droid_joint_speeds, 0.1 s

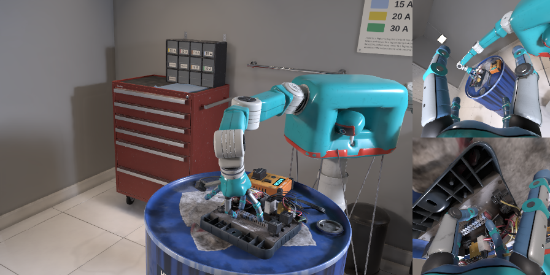R joints 68 70 -64 34 -79 102 27, 468 -606 910, -18 22 -96, -64 72 28, 23, tips 0 -17 123, 96 0 109, 0 20 125, -67 0 123. L joints 65 28 -14 89 -55 81 -129, 424 37 1200, -38 -92 -10, -92 38 4, 126, tips 0 73 123, 73 0 123, 0 -73 123, -73 0 123. Torso joints 397. Camera 1312 -923 1397, -92 24 -30, 24 97 4

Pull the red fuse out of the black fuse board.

[-0.03, 0.08, 0.00, 0.20, -0.01, -0.04, 0.09, 0.81, 0.000, 0.000, 0.000, 0.000, 0.000, 0.000, 0.000, 0.000, 0.000, 0.000, 0.000, 0.000, 0.00, 0.00, 0.00, 0.00, 0.00, 0.00, 0.00, 0.00, 0.000, 0.000, 0.000, 0.000, 0.000, 0.000, 0.000, 0.000, 0.000, 0.000, 0.000, 0.000, 0.000]
